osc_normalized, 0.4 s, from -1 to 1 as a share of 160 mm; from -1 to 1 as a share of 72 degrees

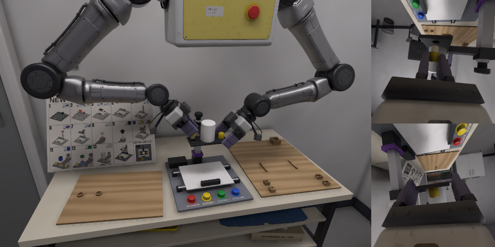R -24 -39 193, 3 71 -71, -100 2 -1, 76. L -21 79 240, -19 -66 -72, 95 -31 3, 20. Base. Camera -713 288 584, 88 -24 -41, -25 -97 1

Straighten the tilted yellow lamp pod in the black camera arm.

[0.000, 0.000, 0.000, 0.000, 0.000, 0.000, -0.61, 0.006, -0.003, 0.003, -0.013, 0.011, 0.028, 0.66, 0.000, 0.000, 0.000]
